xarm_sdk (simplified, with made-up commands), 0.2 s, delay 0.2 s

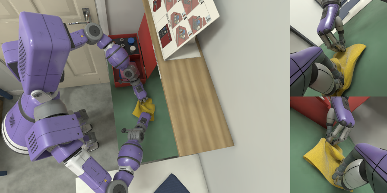R 478 -199 14, 27 7 -96, 70 67 25, 0, tips 14 47 123, 21 54 126, 4 52 125, -12 47 122. L 515 -75 16, 18 -20 -96, -3 98 -21, 0, tips 14 -48 121, 22 -50 125, 4 -48 125, -13 -47 122. Base. Camera 259 -389 1113, 24 28 -93, 89 -43 11
right.set_servo_cartesian([478.0, -198.8, 14.3, 165.5, 7.8, 132.1])
right.set_gripper_position(0)
right.move_thumb(14.2, 47.2, 122.9)
right.move_index(21.3, 53.6, 126.0)
right.move_middle(4.2, 51.9, 124.9)
right.move_ring(-12.3, 47.2, 121.9)
left.set_servo_cartesian([514.6, -75.0, 16.2, -167.9, 9.8, -176.0])
left.set_gripper_position(0)
left.move_thumb(13.9, -48.4, 121.4)
left.move_index(22.0, -49.6, 125.3)
left.move_middle(4.3, -48.2, 124.6)
left.move_ring(-12.6, -47.2, 121.7)
base.move(0.0, 0.0, 0.0)

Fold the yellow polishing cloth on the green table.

right.set_servo_cartesian([479.1, -211.2, 11.7, 165.9, 7.8, 132.1])
right.move_thumb(16.5, 57.6, 118.8)
right.move_index(20.2, 43.2, 122.0)
right.move_middle(3.8, 48.6, 122.8)
right.move_ring(-12.3, 47.1, 121.9)
left.set_servo_cartesian([515.2, -74.9, 15.2, -168.0, 9.8, -176.0])
left.move_thumb(20.3, -77.9, 102.6)
left.move_index(18.3, -27.5, 113.4)
left.move_middle(4.7, -37.8, 118.3)
left.move_ring(-12.6, -47.1, 121.7)
base.move(0.0, -0.2, 0.0)
